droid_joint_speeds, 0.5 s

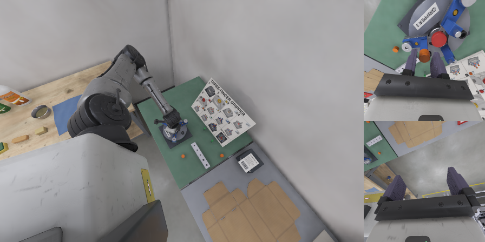R joints 13 122 6 122 128 -89 30, 318 -408 697, 0 0 -100, 0 -100 0, 94. L joints 34 72 -93 127 36 -60 -148, 224 329 169, 0 0 -100, 63 77 0, 32. Torso joints 652. Base. Head 70 66. Camera 180 56 918, 14 38 -91, 94 -34 0

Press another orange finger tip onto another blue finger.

[0.00, 0.00, 0.00, 0.00, 0.00, 0.00, 0.00, 0.00, 0.02, -0.10, 0.09, 0.22, 0.02, -0.30, 0.39, 0.60, 0.000, 0.000, 0.000, 0.000, 0.00, 0.00]
